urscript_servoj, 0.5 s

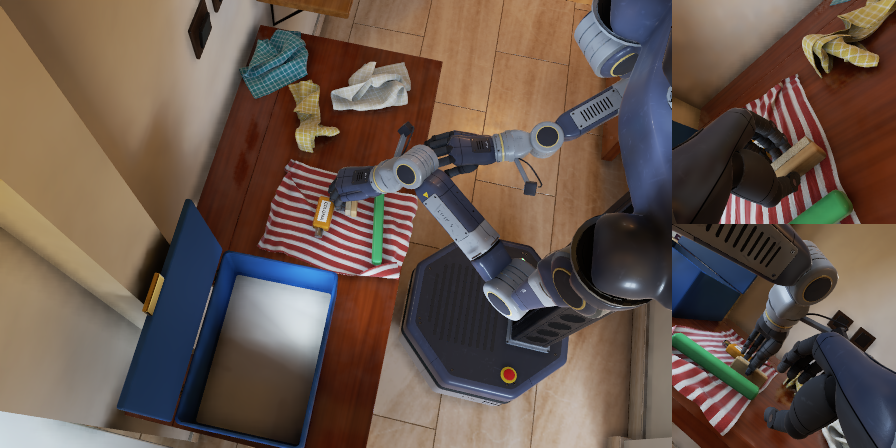R joints -31 -49 -9 121 72 21 -74, 310 -75 99, 61 19 -77, 73 23 64, 44, tips 15 18 124, 21 76 125, 4 76 125, -13 77 122, -28 79 109. L joints -50 16 15 89 -26 -74 38, 467 -16 30, 0 0 -100, -100 -4 0, 21, tips 16 -30 124, 21 -67 125, 4 -66 125, -13 -64 122, -28 -64 110. Torso joints 620. Base. Camera 402 538 1233, 7 -37 -93, -97 -23 2
servoj([-0.5458, -0.8592, -0.1499, 2.1076, 1.2651, 0.3701, -1.2859]) # right
rq_move(139) # right
set_thumb([0.015, 0.018, 0.124]) # right
set_index([0.021, 0.076, 0.125]) # right
set_middle([0.004, 0.076, 0.125]) # right
set_ring([-0.013, 0.077, 0.122]) # right
set_little([-0.028, 0.079, 0.109]) # right
servoj([-0.8760, 0.2761, 0.2583, 1.5463, -0.4593, -1.2900, 0.6566]) # left
rq_move(199) # left
set_thumb([0.016, -0.030, 0.124]) # left
set_index([0.021, -0.067, 0.125]) # left
set_middle([0.004, -0.066, 0.125]) # left
set_ring([-0.013, -0.064, 0.122]) # left
set_little([-0.028, -0.064, 0.110]) # left
set_torso([0.620])
set_base([0.000, 0.000, 0.0000])

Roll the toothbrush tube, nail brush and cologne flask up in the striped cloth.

rq_move(138) # right
set_thumb([0.015, 0.017, 0.124]) # right
set_little([-0.027, 0.079, 0.109]) # right
servoj([-0.8693, 0.2830, 0.2592, 1.5749, -0.4534, -1.3187, 0.6335]) # left
rq_move(237) # left
set_thumb([0.016, -0.046, 0.120]) # left
set_index([0.021, -0.058, 0.123]) # left
set_middle([0.004, -0.061, 0.124]) # left
set_ring([-0.013, -0.062, 0.121]) # left
set_base([0.000, 0.000, 0.0002])
